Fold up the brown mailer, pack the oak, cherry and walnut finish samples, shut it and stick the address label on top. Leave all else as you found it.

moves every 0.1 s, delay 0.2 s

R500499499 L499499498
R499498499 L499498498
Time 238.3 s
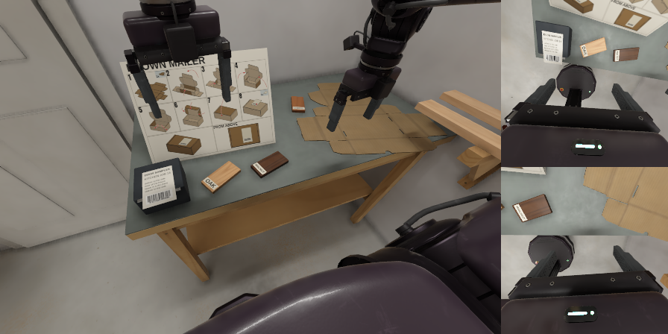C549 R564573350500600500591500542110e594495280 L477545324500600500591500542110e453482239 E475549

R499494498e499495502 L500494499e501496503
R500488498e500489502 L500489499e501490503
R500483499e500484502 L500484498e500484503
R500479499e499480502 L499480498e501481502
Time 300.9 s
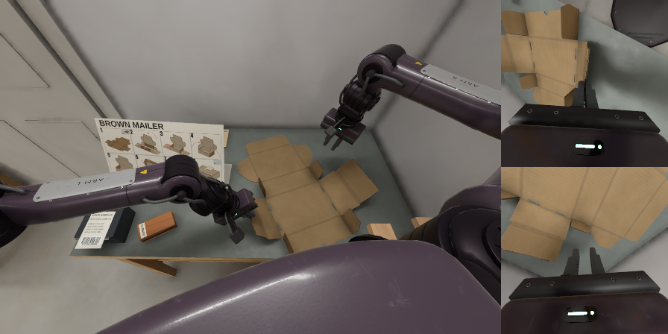C555 R570624361501599514425491566020e615550295 L502641305544588516417547470002e401565273 E480554

hold
hold
hold
R488499496497513502480 L490499502500504500500
R476498493494525503500e485487520 L480500505500508500500e495497495
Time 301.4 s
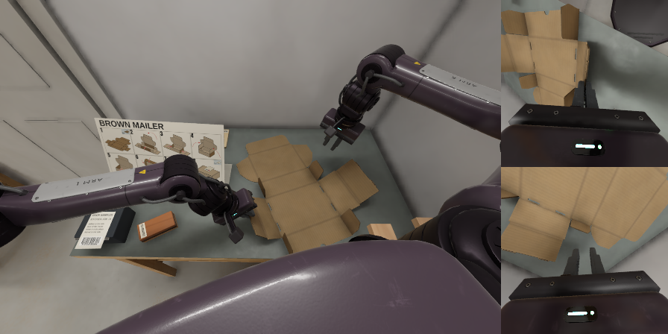C555 R570625361501599514425491566020e615550296 L502641305544588516417547470002e401565273 E480554

R471497492493529503500e483482522 L476500507500509500500e488492492
R471496492493531503500e483485520 L476499507500508499500e490490493
R473498491493530503500e483488518 L478499507500508500500
R474499491493530504500e483488516 L478500506501509500500
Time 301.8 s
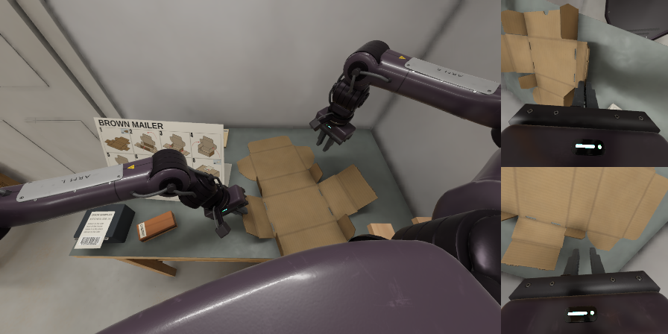C555 R561624359500600507449494586020e610546302 L495641307545588511414547479002e397562270 E480554

R473498491493530504500e484486514 L478499506501509500500
R472498491493529504500e483484513 L477499507500508501500
R471498492493529503500e484487512 L477499507500508501500
R472498493493530503500e487495510 L479500505500508500500
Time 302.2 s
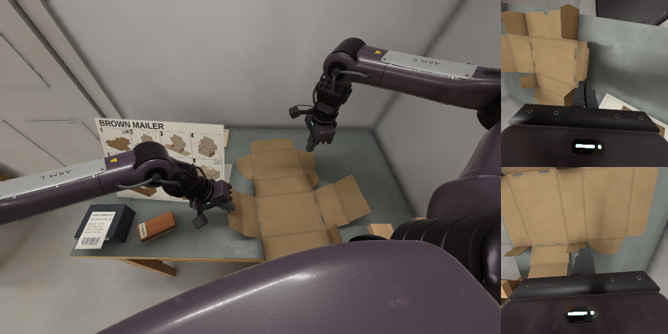C555 R550624356495600496493503600000e604540308 L486641311547588505412547491002e393559267 E480554

R472498492493530504500 L485500496500506500500
R472497492493530504500 L492499485500504500500
R472497492493529504500 L496499480500503500500
R472498492493529504500 L496500481500503500500
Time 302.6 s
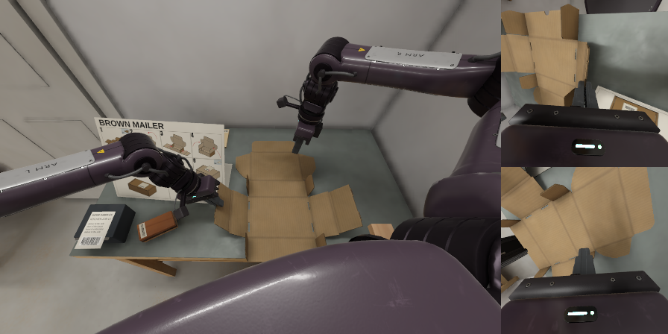C555 R537623353487599489537515592000e600537311 L477641313547588500412547501002e392556265 E480554

R471498493493530503500 L496500481500503500500
R471498494493530503500 L496500482500503500500
R472498494493529504500e497502503 L497500489
R474498494494527504500e498503502
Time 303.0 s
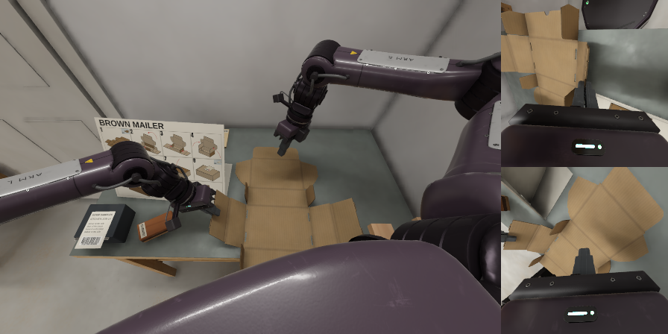C555 R525622350476596487573526564000e598540314 L476641305547588498412547505002e388556261 E480554

R484498496496517502500
hold
hold
R500499498
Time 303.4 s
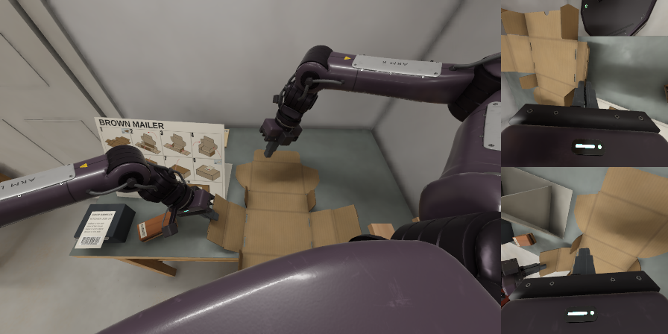C555 R515622349468594489589534530000e597541314 L475641302547588497412547506002e387556259 E480554

hold
hold
L501499498
R501499498
